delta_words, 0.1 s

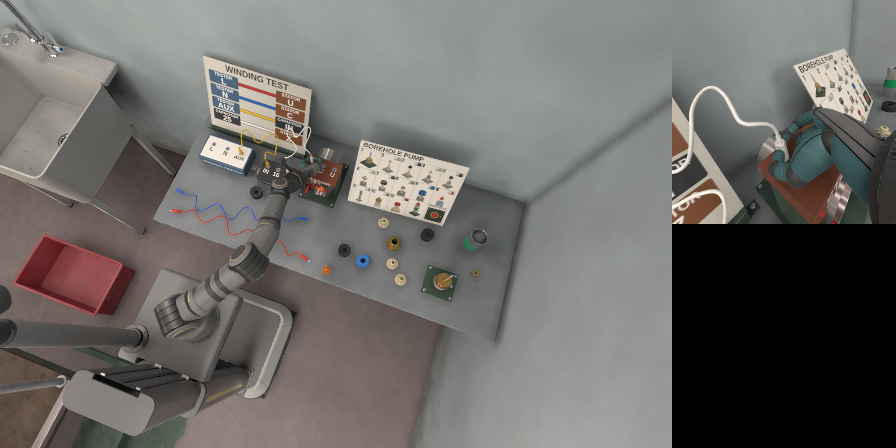R -64 1249 659, -3 57 82, 100 -3 6, 3, tips 15 28 90, 17 48 92, 5 38 53. Base. Camera 1416, 2 95 31, 100 -2 0

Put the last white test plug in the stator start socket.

R right 1 down 2 tipaway 0 close 3t501512494i500489494m500500500 B500500500
